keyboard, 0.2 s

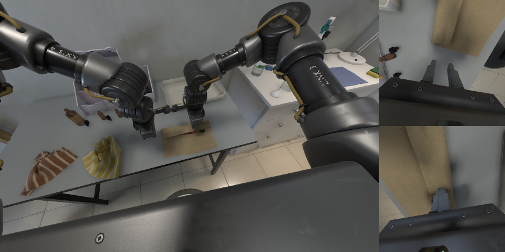R 21 532 368, -1 100 0, -24 -1 97, 0. L -161 471 294, -5 98 20, 23 20 -95, 29. Base. Head -11 55. Camera 559, 0 82 57, 100 0 0

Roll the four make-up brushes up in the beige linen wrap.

R> d1 r1 s2
